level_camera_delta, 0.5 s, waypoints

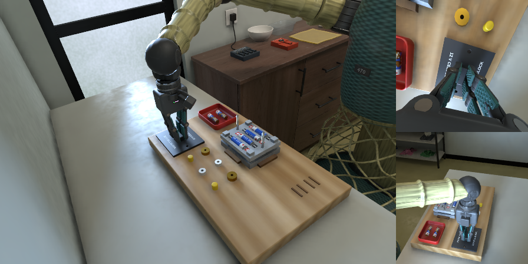R -109 443 603, 0 100 0, -85 0 -52, 13. Camera 504, -7 60 80, 99 11 0

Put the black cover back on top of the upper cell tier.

R504444499500500500487
